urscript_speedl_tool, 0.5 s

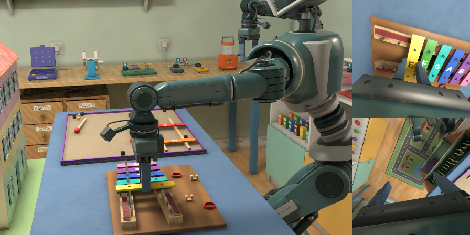R 297 277 1951, 0 100 0, -55 0 -84, 110. L -80 437 1018, 0 100 0, -19 0 98, 25. Base. Camera 505, 0 26 96, 100 2 0

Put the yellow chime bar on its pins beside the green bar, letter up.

speedl(in_tool([0.000, 0.000, 0.000, 0.00, 0.00, 0.00]), a=5) # right
rq_move(0) # right
speedl(in_tool([0.000, 0.001, 0.022, 0.02, 0.01, 0.00]), a=5) # left
rq_move(255) # left
set_base([0.000, 0.000, 0.000])
